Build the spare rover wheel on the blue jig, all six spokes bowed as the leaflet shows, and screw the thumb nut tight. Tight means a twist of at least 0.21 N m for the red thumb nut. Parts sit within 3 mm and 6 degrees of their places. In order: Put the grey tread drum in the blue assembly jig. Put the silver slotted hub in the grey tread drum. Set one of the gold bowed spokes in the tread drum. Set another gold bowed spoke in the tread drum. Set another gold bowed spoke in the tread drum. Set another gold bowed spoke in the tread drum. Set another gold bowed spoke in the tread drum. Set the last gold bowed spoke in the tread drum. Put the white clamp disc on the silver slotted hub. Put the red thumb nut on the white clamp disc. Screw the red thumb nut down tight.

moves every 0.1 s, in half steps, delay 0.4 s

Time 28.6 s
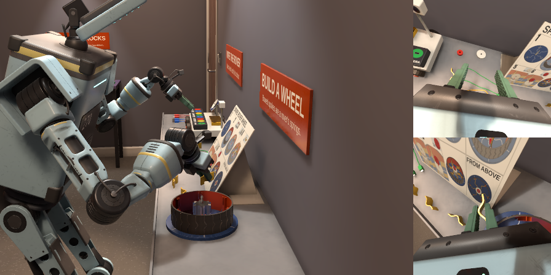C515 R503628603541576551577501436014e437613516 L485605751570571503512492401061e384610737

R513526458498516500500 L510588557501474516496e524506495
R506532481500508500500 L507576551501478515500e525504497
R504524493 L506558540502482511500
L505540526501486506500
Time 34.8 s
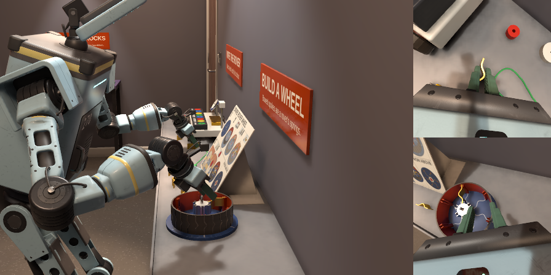C515 R502622548554573543562501421038e411597482 L488653773546585526548501412011e390615731

R492492463
R494494478500500500503
R498496489
hold
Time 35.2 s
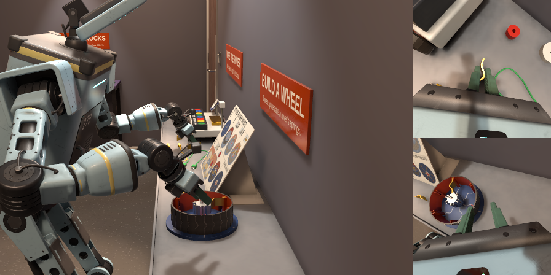C515 R499620535554571545563501423038e402583473 L487653773546585526548501412011e390615731

hold
hold
hold
hold
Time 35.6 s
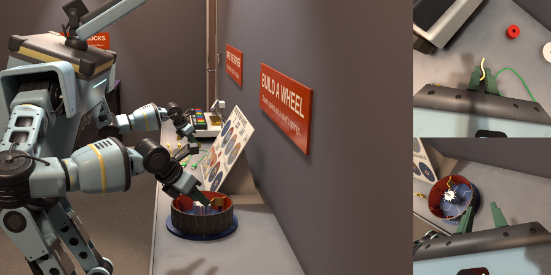C515 R498619531554571545563501422038e400580471 L487653773546585526548501412011e390615731

hold
L500480498
L498460489500502500500
L499456459500506500500
L500468424500510500500e488512487
L499480402500512500500e488518479
